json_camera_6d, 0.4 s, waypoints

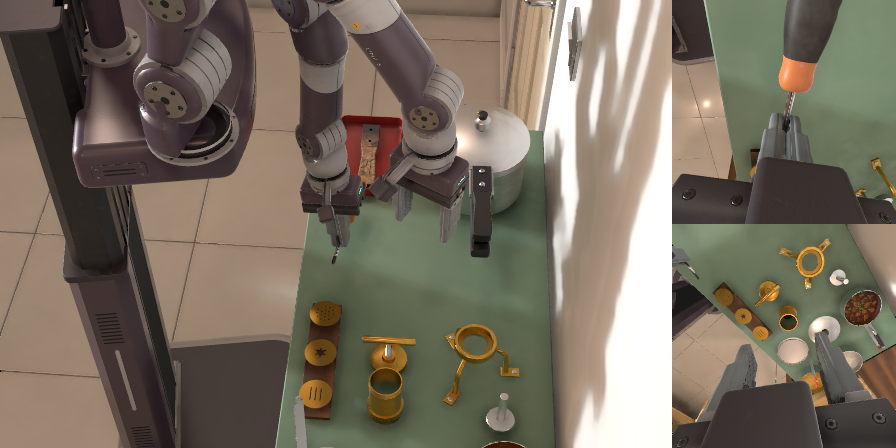R 122 -6 1526, 2 65 76, 83 42 -38, 60. L 8 21 1903, 14 73 67, 96 6 -27, 5. Base. Camera 1534, -2 -65 -76
{"right": {"position": [0.122, -0.006, 1.526], "rotation": [0.562, -0.638, 0.526, 0.827, 0.416, -0.378], "gripper": 0.060}, "left": {"position": [0.008, 0.021, 1.903], "rotation": [0.233, -0.684, 0.691, 0.962, 0.060, -0.265], "gripper": 0.005}, "base": [0.000, 0.000, 0.000]}

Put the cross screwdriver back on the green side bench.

{"right": {"position": [0.122, -0.006, 1.526], "rotation": [0.562, -0.639, 0.526, 0.827, 0.416, -0.378], "gripper": 0.060}, "left": {"position": [-0.011, 0.055, 1.943], "rotation": [-0.003, -0.761, 0.649, 1.000, -0.016, -0.014], "gripper": 0.000}, "base": [0.000, 0.000, 0.000]}
